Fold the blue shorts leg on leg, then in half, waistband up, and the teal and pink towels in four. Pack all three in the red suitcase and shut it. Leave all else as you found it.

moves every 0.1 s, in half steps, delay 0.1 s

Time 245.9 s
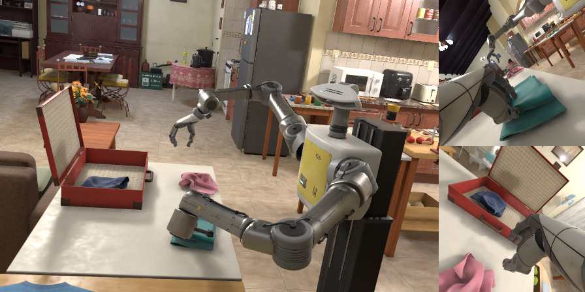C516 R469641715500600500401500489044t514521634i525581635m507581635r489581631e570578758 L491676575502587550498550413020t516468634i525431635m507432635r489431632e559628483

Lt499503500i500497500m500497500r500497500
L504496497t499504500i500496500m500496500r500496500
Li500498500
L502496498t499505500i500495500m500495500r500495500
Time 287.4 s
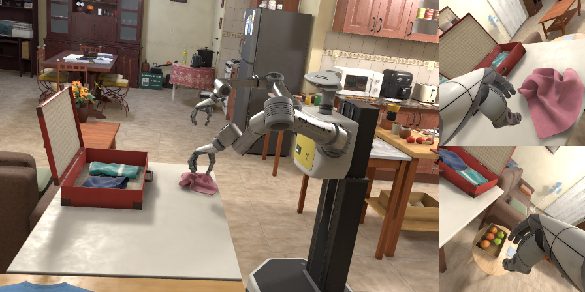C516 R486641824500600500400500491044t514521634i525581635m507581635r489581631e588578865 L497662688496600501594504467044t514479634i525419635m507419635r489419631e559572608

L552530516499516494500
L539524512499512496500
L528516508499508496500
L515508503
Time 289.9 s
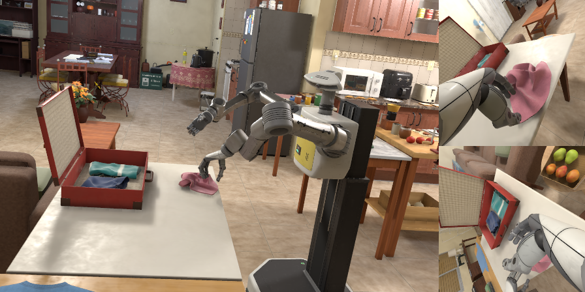C516 R478626755479489403447585502044t514521634i525581635m507581635r489581631e566594861 L508669692500600500590500456044t514479634i525419635m507419635r489419631e558576607

R423520503427566415500
R429538511433566414500e456526476
R439554512439566412500e458532476
R457570511447564413500e458528472
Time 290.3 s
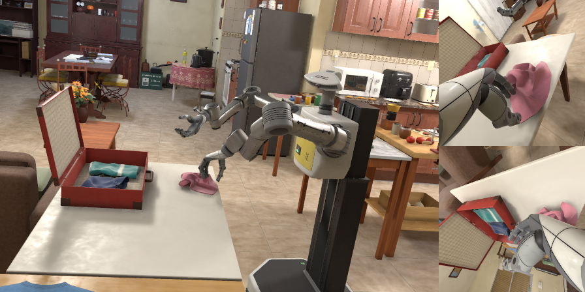C516 R459629756425475438498593464044t514521634i525581635m507581635r489581631e558601857 L508669692500600500590500456044t514479634i525419635m507419635r489419631e558576607

R477574507454560414500e459522472 Le498502502
R496572499460556414500e461520471
R514572489464552415500e461516469
R532564479471546418500e463512469
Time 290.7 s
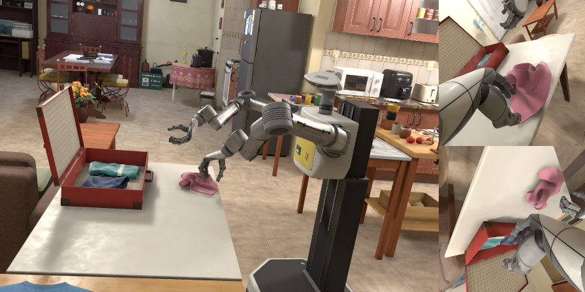C516 R452647760404517480527565428044t514521634i525581635m507581635r489581631e550607851 L508669692500600500590500456044t514479634i525419635m507419635r489419631e558576607

R549556472476540421500e463510469
R564548464480534424500e467512470
R573536458485526428500e467510468
R579524455488520431500e469506470
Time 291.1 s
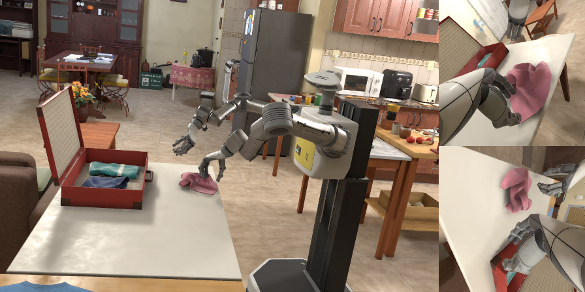C516 R462662755426567499530531410044t514521634i525581635m507581635r489581631e544609846 L508669692500600500590500456044t514479634i525419635m507419635r489419631e558576607

R583514456491516436500e474510473
R582506461494512442500
R576498464497508447500
R569494469499506453500
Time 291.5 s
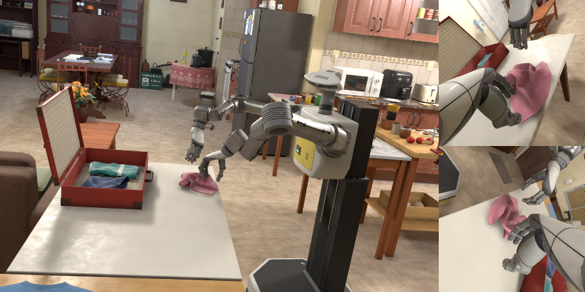C516 R481668746465594500528511405044t514521634i525581635m507581635r489581631e539610841 L508669692500600500590500456044t514479634i525419635m507419635r489419631e558576607

R560490475498502462500
R549488482498502470500
R538488486500500478500e489510486
R524492489501500485500
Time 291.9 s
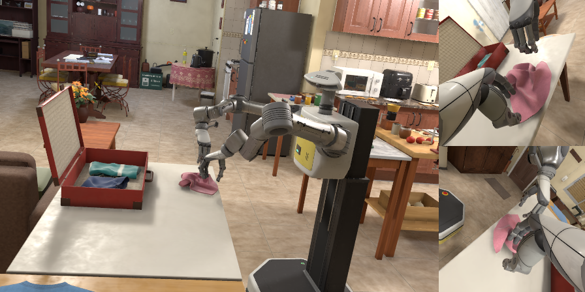C516 R495666741493600500527502404044t514521634i525581635m507581635r489581631e536610838 L508669692500600500590500456044t514479634i525419635m507419635r489419631e558576607

R513496493500500492500
hold
hold
hold
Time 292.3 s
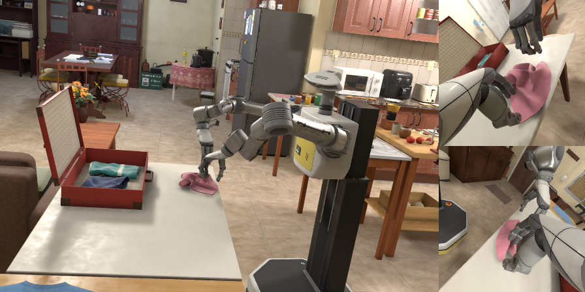C516 R499665739500600500527500404044t514521634i525581635m507581635r489581631e535611837 L508669692500600500590500456044t514479634i525419635m507419635r489419631e558576607

hold
hold
R500498500
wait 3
R503506493498500500500 L502508498502500502500
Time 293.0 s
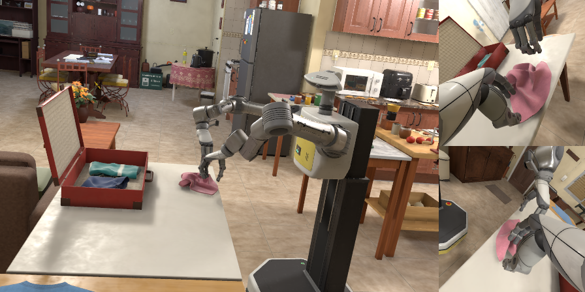C516 R499665740500600500527500404044t514521634i525581635m507581635r489581631e535611837 L508669692500600500590500456044t514479634i525419635m507419635r489419631e558576607

R506516489494500499500 L501518494503500504500
R507526484491500498500 L502528491503500505500e497534486
R509532484489500498500 L502532491503500505500e496542489
R508536488492500500500 L503536495
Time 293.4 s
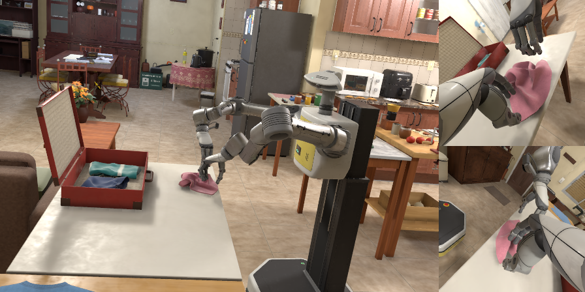C516 R499668738501600497527497404044t514521634i525581635m507581635r489581631e535614837 L508672691498600501590502456044t514479634i525419635m507419635r489419631e558580605

R505538493496500499500 L501534496
R504538497 L502532498500500502500
R504538499 L502528498
R504534499 L502522500
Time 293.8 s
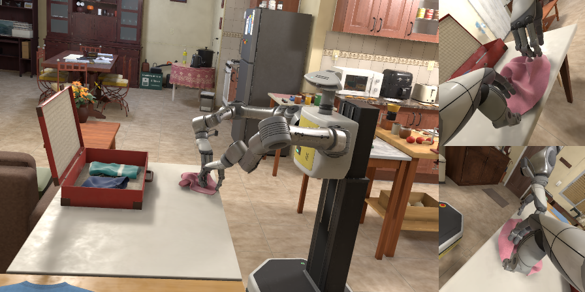C516 R500677736502600492527492404044t514521634i525581635m507581635r489581631e536620836 L508680690496600502590505456044t514479634i525419635m507419635r489419631e557589603

R502530500 L502516500
R502522500 L502512500
R502516500 L502508500
hold
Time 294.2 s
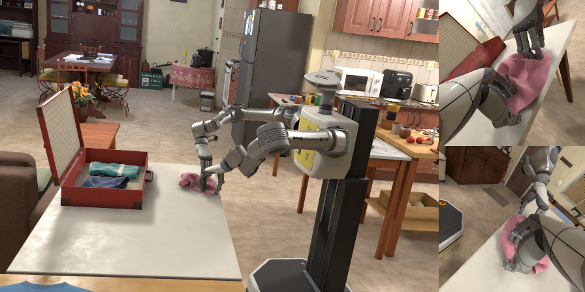C516 R500684736502600492527491404043t514521634i525581635m507580635r489581631e536623836 L508684690496600502590505456044t514479634i525419635m507419635r489419631e556593603

Rm499501501
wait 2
R502508500r500498500 L500504500r500503500
R502508498500500500500t500505500i500498500m500500501r500495500 L498504502502500502500t500495500i500503500m500501500r500506500
R501506496t500501500i500499500r500499500 Lt501489498i500506499m500503499
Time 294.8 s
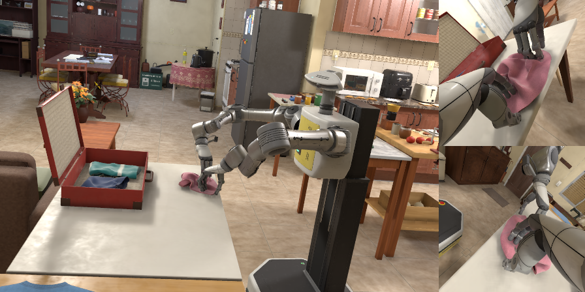C516 R500684735502600491527491404043t514521634i525580635m506580634r489581631e536624836 L508684690496600502590505456044t514480634i525419635m507419635r489419631e556593603

R501506496t501504500i500497500m500497501r500497500 L498504500500500502500t501488498
R501506496t501503500i500496500m500497501r500497500 L496504501500500502500t501485497i499508498m500505499r500502500
R503506495500500500500t501504500m500497501r500495500 L498502502t500488498i499507499m500504500r500502500
Rt501504500i500496500m500497501 L498502502502500502500t500491498i499506499m500504500r500503500
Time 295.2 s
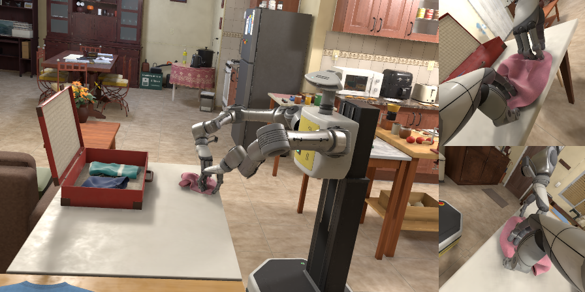C516 R501684735502599490527490404037t514524634i525578635m506577634r489578631e536625835 L507685691495600503589506456030t515470632i525425634m507422634r489424631e556595603

R502506498t500502500i499500500m500501501r500497500 Lt499494499i500505500m500504500r500504500
R501506496500502498500t500508498i499496499m500499500r500497500 L498500500500500502500t499495499i500504500m500504500r500504500
R501506496t501515497i499493499m500497500r500497500 L498500500500500502500t499496500i500504500m500504500r500504500
R503506495t501515496i500492499 L498502500500500502500t499496499i500504499m500504500r500503500
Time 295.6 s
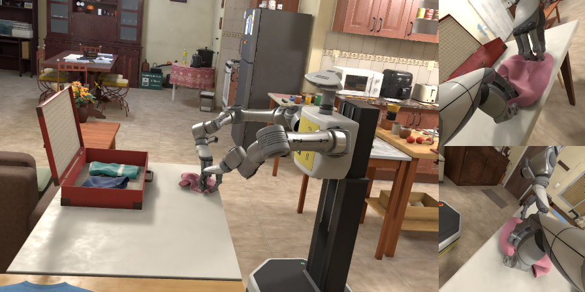C516 R501684734503599488527488404028t515529634i524574635m507573634r489572631e536625835 L506685691493600504589508456012t517459631i524432634m506428634r489429631e556596602

Rt500511497i500493499m500497500r500498500 L498502500t499496499i500504499m500504500r500504500
R504506497500500500500t499506498i500493498m500497500r500497500 L498500500500500502500t499495499i500504499
R504506497t499504500i499494499r500497500 L498500500t499495499i500504500m500503500r500503500
R504506497t499503500m500498501r500497500 L498502500t499495499i500504500m500503500r500502500e497502505
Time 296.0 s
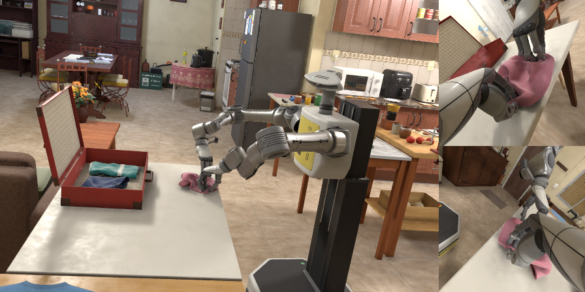C516 R501684733503599487527487405008t518544630i525567634m507569633r489569631e536626835 L505685692492600504589509456006t518457631i524436633m506433634r489434631e556597602

R502504498t499503499i499496499m500498501 L496502503502500502500t499494498r500502500e497502505
R502504498500500498500t499504499i500495499m500498501r500497500 Lt500493498i499504499m500503499r500502500e498506502
R504506497t499504499m500498501 L498502500t500493498i499505499m500503500r500502500
R504506497t499504499i500496499r500498500 L498502500500500502500t500493498r500502500
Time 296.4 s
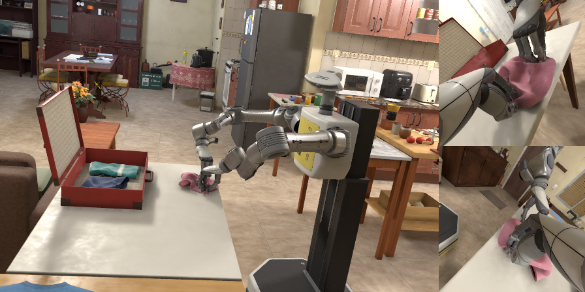C516 R501684732503599486527486405003t518545630i524564633m506566633r489566631e536626835 L504685692491599505589511456005t518456631i524437634m507434634r489436631e556597603

R504506497500500500500t499505498i499495499m500498500r500498500 L498502500t500492498m500503500
R503506495t499505498r500498500 L498502500t500491497i500505498m500504499r500502500
R503506495500500498500t499506498 L496502501t500491497i500506498
Rt500506498 L498502500500500502500t500491497r500502500
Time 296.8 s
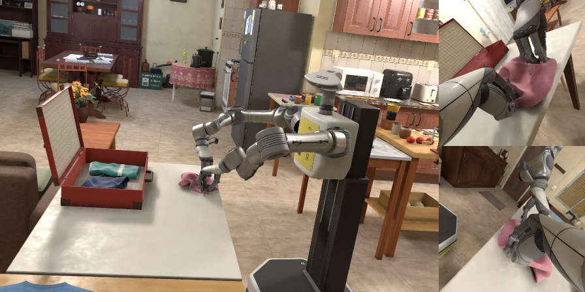C516 R501684731503599485527485405001t518545631i524562633m506563633r489564631e536627835 L504685692490599505589512456004t518456632i524438634m507435635r489438631e556598603

Rt500507498i499496499m500500501r500499500 Lt500491497
Rt500507498 Lt500491497m500504499
Rt500507498i499495499m500499501 Lt500491497i499506498
Rt500507498r500499500 Lt500491496
Rt500508498m500499501 Lt500490496
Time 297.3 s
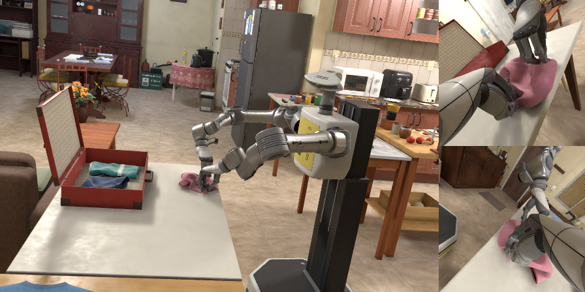C516 R502684731504599485527484405000t518545632i524562634m506562633r489562631e536627835 L503685693489599506589512456003t518456632i524438634m507436635r489440631e556598602

Rt500508497i500494498r500498500 Lt500490497i499507498
Rt500509497m500498500 Lt500490497
Rt500509497i499493498 Lt500490497m499505498r500501500
Rt500509497r500499500 Lt500490496
Rt500509496m500498500 Lt500490496
R502504500t500509496r499499500 Lt500490496r500501500
R500492500502506500500t500509496 L499488496500498498500t500489496
R496476501502512502500t500510497m500498500r500499500 L496472493t500489496
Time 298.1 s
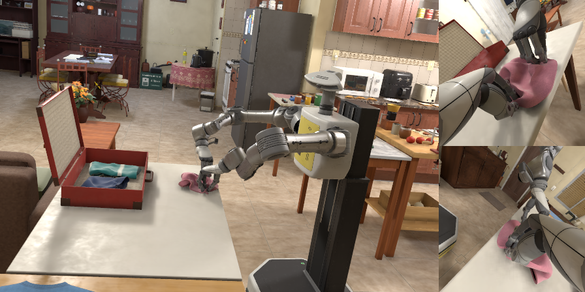C516 R502684731504599485527484405000t518545632i524561634m506561633r489559631e536627834 L503685693489599506589512456003t518456632i524438634m506436635r489441631e556598602

R492456500504520501500t500509497 L496454489500498498500t500490496
R491442496504524501500t500509497e498458509 L495440485500496500500t500490496e512442498
R489436496504528501500t500509496i499492497m500497499r500499500 L494434481500496500500t500490496
R491436496502528502500t500509496 L496436480500496498500t500490497
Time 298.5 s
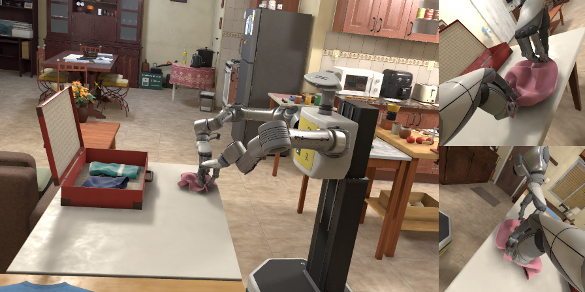C516 R499676731502599487514487402000t518546632i524561635m506561634r489558631e536621837 L502676690490599505590511458002t518456632i524438635m506437635r489442631e558589602

R490438492502528500500t500509496 L493438477498496498500t500490497
R490440490502530500500t500509496 L493440475498496498500t500489496
R489440488502530502500t500509497 L492442471500496498500t500489496i499508498m500505499
R491442484502530502500t500509497 L494442471500496498500t500489496e528444496
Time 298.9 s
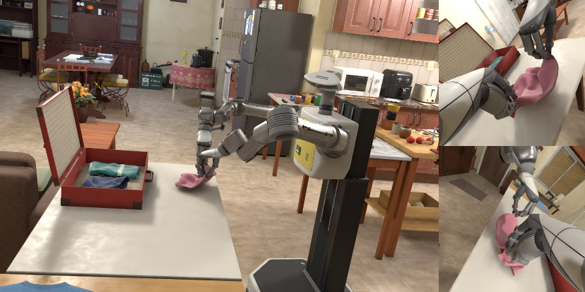C516 R497663729499599489492489401000t518547632i524561635m506560634r489558631e536613838 L500663685491599504591510460002t518456633i524438635m506437635r489442631e563577600

R492444481502532500500t500509497 L494442469500496500500t500489496e529444500
R492444479502532500500t500509496 L493442467498496500500t501488496i499509497m500505498r500501500e531448500
R491444477502532500500t500509496r500499500 L493444467498494498500t501488496e531452500
R491444475500530500500t500509496m500499500 L495444466t501487495m500505498e533452499
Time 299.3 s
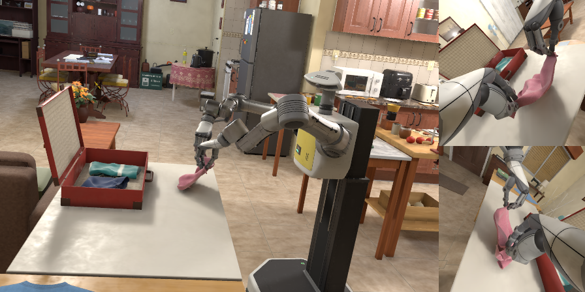C516 R494651726497600491469491405000t518547632i525561635m506559633r489558631e535608836 L498651679491600504592509463002t518456633i524439635m506438635r489442631e570565599

R493444475500530500500t500509496 L495444466500496500500t501487495r500501500e535454499
R493442477502530502500t500508497 L495442466500496500500t501487495m500506498
R495442476500528502500t500508497 L495442466498494500500t501487495
R495442476500526502500t500508497 L496440468t501487495
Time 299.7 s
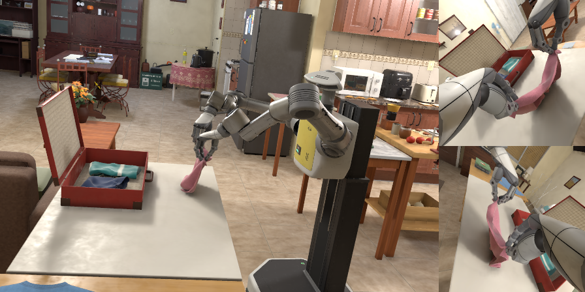C516 R492639721496600493448492415000t518548631i525561635m506558633r489557631e531603831 L497639671492600504594509466002t518456633i524439635m506438635r489443631e578555598

R497442476500526500500t500508497 L496442470500496500500t501487495
R497442474500526500500t500508497 L496442470500496500500t501487495
R497442474500526500500t500508497 L497442468498496500500t501487495e529460514
R497442474500526502500t500508497 L497442468498494500500t501487495e528472507
